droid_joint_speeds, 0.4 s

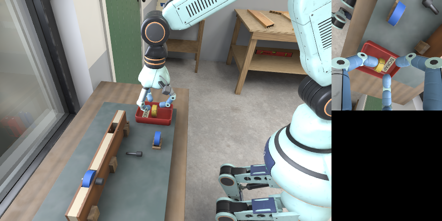R joints -14 16 94 -3 57 5, 477 116 104, 3 0 -100, 98 19 3, 38, tips 0 -27 133, 23 13 133, -23 13 133. Torso joints 145. Base. Camera 298 625 508, 20 -76 -62, -96 -28 4

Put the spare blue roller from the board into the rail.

[-0.39, 0.03, 0.03, -0.09, 0.03, 0.41, 0.73, 0.000, 0.000, 0.000, 0.000, 0.000, 0.000, 0.000, 0.000, 0.000, 0.000, 0.000, 0.000, 0.000]
